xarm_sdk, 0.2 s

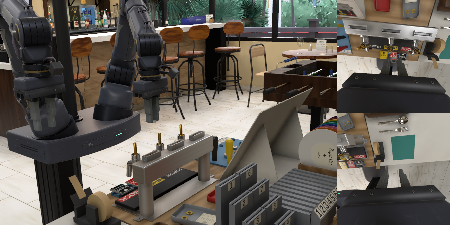R 431 -412 311, 0 0 -100, 0 -100 0, 30. L 466 -58 247, 0 0 -100, 0 -100 0, 18. Base. Camera 1292 -952 579, -63 74 -25, 77 64 -4
right.set_servo_cartesian([430.5, -412.4, 311.3, 179.8, 0.1, 0.1])
right.set_gripper_position(229)
left.set_servo_cartesian([466.0, -57.6, 247.3, -179.8, 0.2, 0.0])
left.set_gripper_position(141)
base.move(0.0, 0.0, 0.0)

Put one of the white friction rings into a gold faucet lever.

right.set_servo_cartesian([430.4, -412.7, 311.3, 179.8, 0.1, 0.1])
left.set_servo_cartesian([471.6, -117.0, 245.3, -180.1, -0.1, -0.1])
left.set_gripper_position(0)
